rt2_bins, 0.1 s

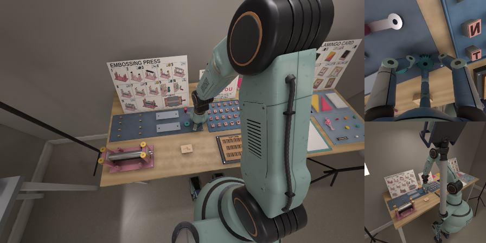R 370 67 16, -1 -1 -100, -85 -53 1, 28, tips 0 -21 146, 19 11 146, -20 11 146. Base. Camera 37 201 694, 47 -7 -88, -14 -99 0

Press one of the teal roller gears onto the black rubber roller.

0 128 128 137 128 128 128 232 128 128 128 128 128 128 128 128 128 128 128 128
